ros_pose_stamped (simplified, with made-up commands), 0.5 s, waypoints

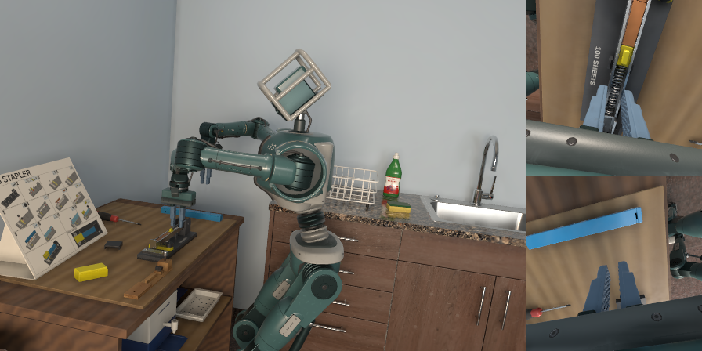R 356 -299 181, 1 0 -100, -96 27 -1, 13. L 425 -28 78, 1 0 -100, 97 -26 0, 19. Base. Camera 218 1540 577, -5 -98 -19, -100 4 9
right_pose: {position: {x: 0.3558, y: -0.2994, z: 0.1811}, orientation: {x: -0.606, y: 0.796, z: -0.001, w: 0.004}}
right_gripper: {position: 0.0128}
left_pose: {position: {x: 0.4248, y: -0.0284, z: 0.0777}, orientation: {x: 0.794, y: 0.607, z: 0.004, w: 0.000}}
left_gripper: {position: 0.0194}
base: {forward: 0.0000, left: 0.0000, turn_left: 0.000}

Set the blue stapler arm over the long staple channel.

right_pose: {position: {x: 0.3959, y: -0.3245, z: 0.1660}, orientation: {x: -0.788, y: 0.616, z: 0.001, w: 0.004}}
right_gripper: {position: 0.0328}
left_pose: {position: {x: 0.4120, y: 0.0293, z: 0.1130}, orientation: {x: 0.794, y: 0.608, z: 0.004, w: 0.000}}
base: {forward: 0.0000, left: 0.0002, turn_left: 0.000}
